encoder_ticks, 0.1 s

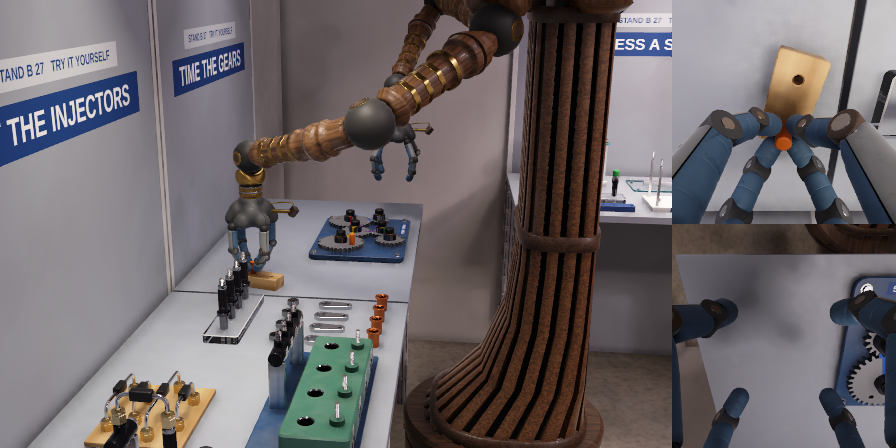R joints 72 101 -136 140 58 -53 29, 366 -360 148, 0 0 -100, 70 71 0, 120, tips 0 -70 179, 69 0 179, 0 70 179, -69 0 179. L joints 56 68 -106 90 67 -75 -4, 673 333 56, 0 0 -100, -72 70 0, 13, tips 0 16 179, 17 0 179, 0 -17 179, -16 0 179. Torso joints 443. Base. Camera 163 2208 742, 15 -95 -29, -99 -15 0
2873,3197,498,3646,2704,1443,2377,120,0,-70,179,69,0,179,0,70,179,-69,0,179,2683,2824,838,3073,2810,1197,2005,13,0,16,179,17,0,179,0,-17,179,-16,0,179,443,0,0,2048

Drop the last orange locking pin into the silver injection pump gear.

2873,3197,498,3646,2704,1443,2377,120,0,-70,179,69,0,179,0,70,179,-69,0,179,2684,2825,839,3075,2811,1195,2005,0,0,8,174,5,0,172,0,-5,172,-4,0,172,443,0,0,2048
